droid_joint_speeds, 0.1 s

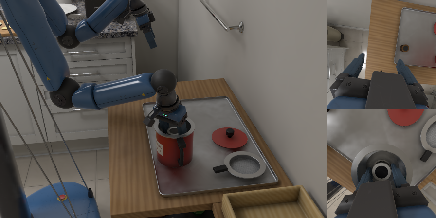R joints 31 10 98 15 -102 -63, 486 -390 105, 22 16 -96, 59 -80 0, 55. L joints -15 21 110 0 -111 0, 570 84 249, 33 -9 -94, -26 -97 0, 94. Torso joints 761. Base. Camera 119 -1322 802, 29 81 -52, 94 -34 -1

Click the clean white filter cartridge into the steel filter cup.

[-0.01, 0.01, -0.02, 0.00, 0.01, 0.00, 0.37, 0.00, 0.00, 0.00, 0.00, 0.00, 0.00, 0.00, 0.000, 0.000, 0.000, 0.00]
